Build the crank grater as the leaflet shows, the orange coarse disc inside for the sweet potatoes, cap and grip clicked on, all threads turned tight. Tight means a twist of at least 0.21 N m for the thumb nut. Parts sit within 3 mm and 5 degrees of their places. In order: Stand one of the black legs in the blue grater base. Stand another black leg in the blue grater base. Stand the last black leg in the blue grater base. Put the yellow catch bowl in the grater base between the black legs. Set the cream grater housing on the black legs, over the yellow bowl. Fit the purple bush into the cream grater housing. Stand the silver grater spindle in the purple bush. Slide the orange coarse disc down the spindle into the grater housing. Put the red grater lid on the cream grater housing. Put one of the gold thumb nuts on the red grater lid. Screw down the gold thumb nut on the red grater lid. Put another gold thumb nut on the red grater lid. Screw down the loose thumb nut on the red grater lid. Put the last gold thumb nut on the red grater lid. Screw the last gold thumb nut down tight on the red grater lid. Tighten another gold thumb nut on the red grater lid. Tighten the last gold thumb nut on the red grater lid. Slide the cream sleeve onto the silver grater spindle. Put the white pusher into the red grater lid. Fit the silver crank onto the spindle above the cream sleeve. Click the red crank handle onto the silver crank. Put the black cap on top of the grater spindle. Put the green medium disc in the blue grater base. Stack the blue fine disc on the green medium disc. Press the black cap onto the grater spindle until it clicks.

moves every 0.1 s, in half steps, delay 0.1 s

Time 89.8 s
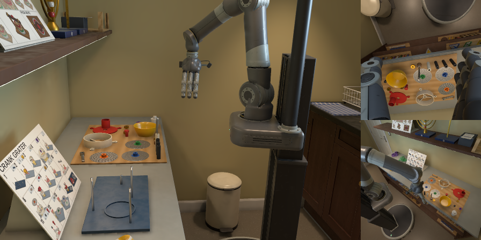C516 R514590689500600500489500401152t500408676i530590678m500590678r470590678e573480621

hold
B500500497
B500500489
B500500477
B500500465
R501500503 B500500456
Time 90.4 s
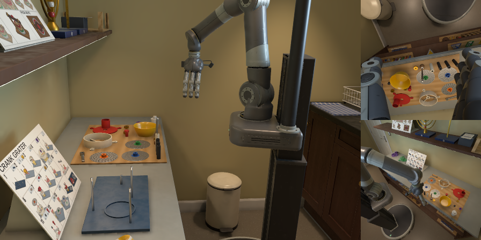C516 R519590694500600500482500402152t500408676i530590678m500590678r470590678e574480623

B500500447
R502500501 B500500439
B500500433
B500500428
B500500425
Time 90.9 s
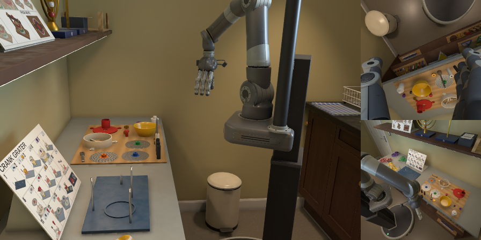C516 R542590711500600500459500409152t500408676i530590678m500590678r470590678e578480628

B500500424
B500500424
B500500426
B500500429
B500500434
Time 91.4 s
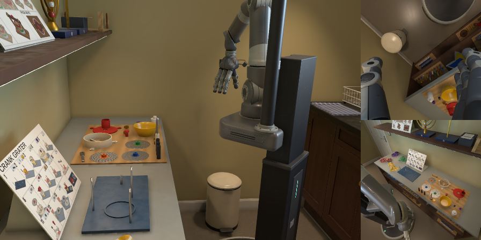C516 R570590721500600500437500422152t500408676i530590678m500590678r470590678e582480632

B500500442
B500500450
B500500459
B500500469
R498500499 B500500480
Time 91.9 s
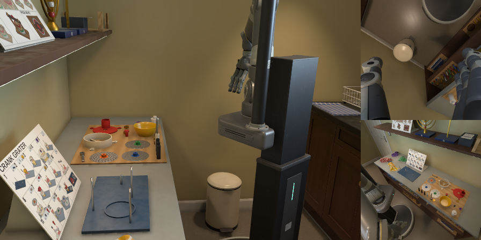C516 R594590725500600500422500437152t500408676i530590678m500590678r470590678e588480635

B500500491
B502500503
B506500516
R497500501 B512500530
R495500502 B517501542
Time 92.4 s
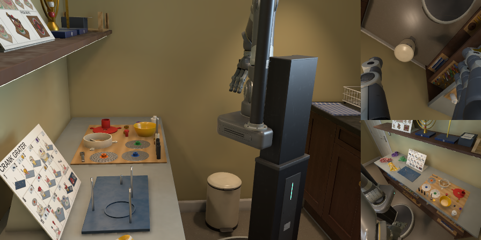C516 R589590726500600500424500435152t500408676i530590678m500590678r470590678e586480637

B521501552
B525501559
B528502566
R498500499 B530502572
B530502573
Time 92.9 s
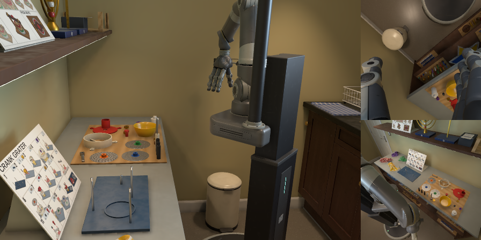C516 R550590731500600500442500419152t500408676i530590678m500590678r470590678e570480643

B530502573
B529502571
B528502566
B525502559
B521501550
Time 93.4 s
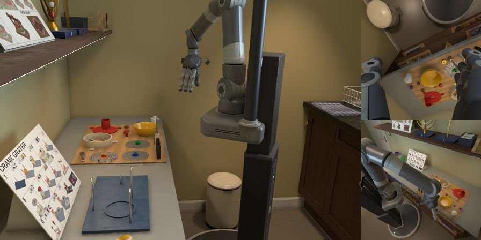C516 R509590726500600500465500406152t500408676i530590678m500590678r470590678e550480646

B517501540
R502500501 B512501529
R502500501 B507501517
R504500501
hold
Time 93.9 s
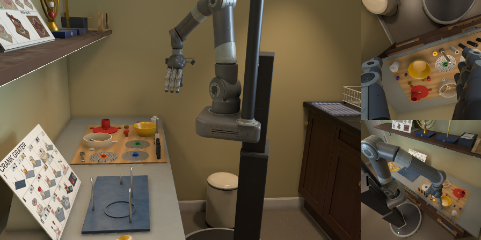C516 R494591721500600500474500403152t500408676i530590678m500590678r470590678e543480646

hold
hold
B500500500
Ri500504498r500504498
Ri500515493r500515493
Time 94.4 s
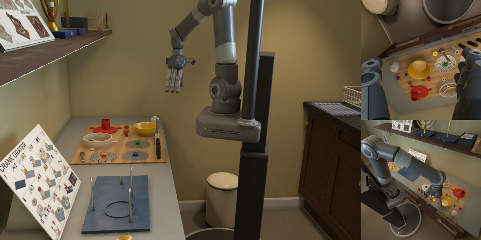C516 R495591721500600500474500403152t500408676i530590678m500590678r470590678e543480646

Ri500524487r500524487
Ri500527483r500527483
Ri500520485r500520485
hold
hold
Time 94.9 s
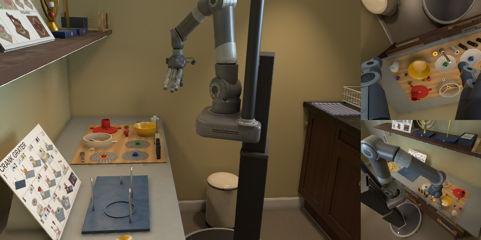C516 R495591721500600500474500403152t500407676i530622659m500590678r470623659e543480646

hold
R499486496
R496478488500502500500t500504500m500496500
R491500471500506500500t500512500m500488500
R485530454500508500500m500489500
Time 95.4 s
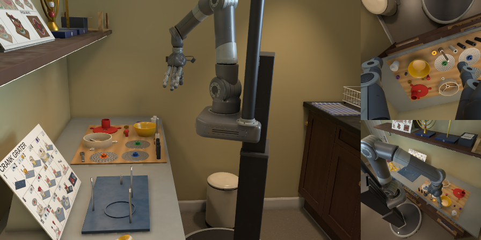C516 R494589718500600500472500404148t500413677i530624657m500584679r470624657e545480643

R478552437500512500500t500510499m500490499
R476562421500514500500t500508499m500490499
R473568409500516500500t500507500m500489500
R470570406500518500500t500507500m500488500
R470572406499518502500t500507500m500488500
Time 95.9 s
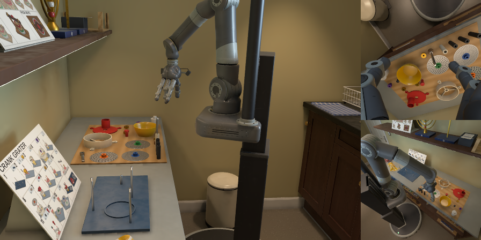C516 R487606696501600501458501409117t500426676i530624657m500566678r470624657e544479640

R470570406499516502500t500507500m500488500
R470568406499516502500t500508500m500488500
R469570405499518502500t500508500m500488500
R469570405497518501500t500509500m500488500
R470568408497516501500t500509499m500488500
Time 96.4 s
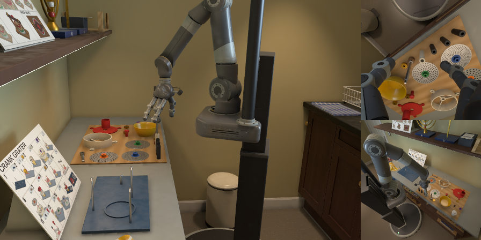C516 R478626670501600501443501418088t500437676i530624657m500548678r470624657e535481644

R473564418499514502500t500510499m500488500
R476558432499512502500t500510500m500488500
R486550457497508501500t500510500m500488500
R492540480t500512500m500494500
R498520495499502502500t500512500m500495500
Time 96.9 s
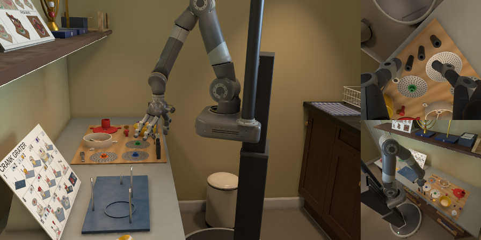C516 R473641654501600500436500423056t500451676i530624657m500531678r470624657e519485647

Rt500512500m500496500
R500500500t500512500
Rt500512500
Rt500504499i500499501m500492498r500499501
Rt500513496i500497503m500477492r500497503
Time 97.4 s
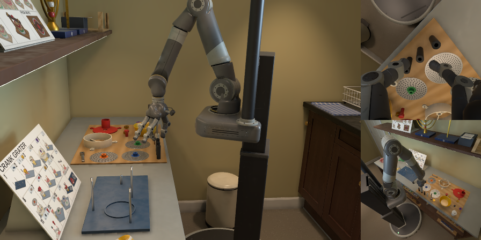C516 R473642654500600500435500424035t500467676i530624657m500525678r470624657e519485648

Rt500502500i500501500m500498500r500501500
Rt500511498i500497503m500492497r500497503
R500500500500498500500t500499502i500501499m500514504r500501499
Ri500501499m500511503
R500502500500500500500
